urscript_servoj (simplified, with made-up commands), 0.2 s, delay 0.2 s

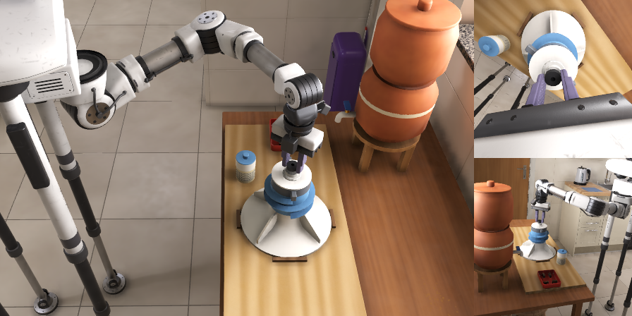R joints -21 102 83 98 77 95 -116, 688 -245 243, 0 0 -100, 62 -78 -1, 29. Torso joints 627. Camera 325 -967 1078, 20 67 -72, 96 -29 1
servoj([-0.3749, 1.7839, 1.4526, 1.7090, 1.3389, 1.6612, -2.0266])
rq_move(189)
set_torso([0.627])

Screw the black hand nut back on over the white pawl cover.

servoj([-0.3646, 1.7158, 1.3991, 1.7072, 1.3923, 1.7227, -1.0321])
rq_move(209)
